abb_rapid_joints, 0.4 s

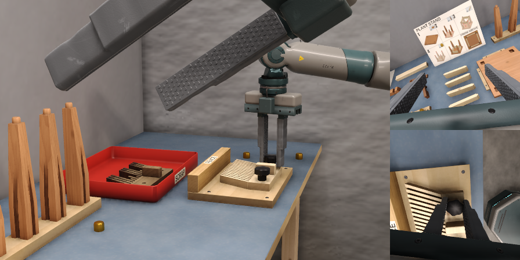R joints 89 45 -79 78 -93 100 124, 697 -366 54, -1 0 -100, -100 2 1, 32. L joints 5 87 52 137 -98 101 35, 436 508 351, 81 20 -55, 8 -97 -24, 128. Torso joints 569. Base. Camera 184 825 397, 51 -83 -20, -85 -52 0
T_ROB_R: MoveAbsJ [88.7,44.7,-79.4,77.6,-92.9,99.5,123.6], vmax, fine, tool0;
T_ROB_R: g_MoveTo 32.4;
T_ROB_L: MoveAbsJ [5.3,87.0,52.5,137.3,-98.4,100.9,34.7], vmax, fine, tool0;
T_ROB_L: g_MoveTo 128.0;
Set_torso [568.9];
Set_base [0.0,0.0,0.0];

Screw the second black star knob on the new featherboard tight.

T_ROB_R: MoveAbsJ [88.1,45.1,-78.5,78.6,-93.5,99.5,154.1], vmax, fine, tool0;
T_ROB_R: g_MoveTo 44.4;
Set_base [0.0,0.1,0.0];
